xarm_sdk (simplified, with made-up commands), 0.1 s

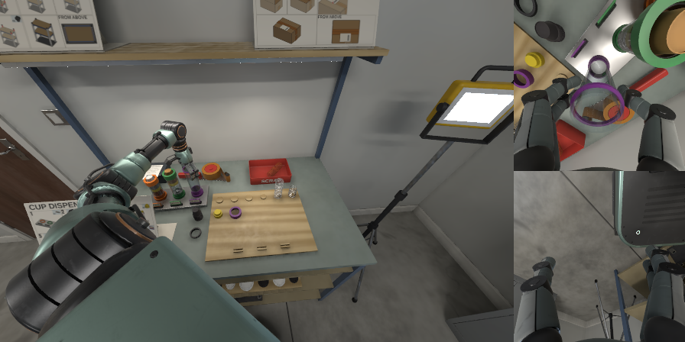R 74 -278 542, 14 -4 -99, 5 100 -4, 126, tips 0 -75 146, 12 74 147, -12 74 147. L 420 656 1021, 0 0 -100, 12 99 0, 52, tips 0 35 145, 12 -34 146, -12 -34 147. Base. Head 35 43. Camera 119 50 1599, 60 42 -69, 57 -82 0
right.set_servo_cartesian([73.8, -277.6, 541.7, -177.9, 8.1, 177.7])
right.set_gripper_position(850)
right.move_thumb(0.0, -74.9, 145.6)
right.move_index(11.5, 73.7, 146.7)
right.move_middle(-11.5, 73.7, 146.7)
left.set_servo_cartesian([420.2, 656.2, 1021.3, -179.8, 0.1, 173.0])
left.set_gripper_position(351)
left.move_thumb(0.0, 35.2, 145.4)
left.move_index(11.5, -33.9, 146.2)
left.move_middle(-11.5, -34.3, 146.6)
base.move(0.0, 0.0, 0.0)
head.move(35.1, 43.3)

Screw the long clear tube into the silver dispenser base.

right.set_servo_cartesian([73.9, -277.6, 541.7, -177.9, 8.1, 177.7])
right.move_index(11.5, 73.6, 146.8)
left.set_servo_cartesian([419.8, 656.3, 1022.0, -179.7, 0.0, 201.5])
left.move_thumb(0.0, 35.2, 145.7)
left.move_index(11.5, -33.4, 146.2)
left.move_middle(-11.5, -33.9, 146.5)
head.move(35.0, 43.3)
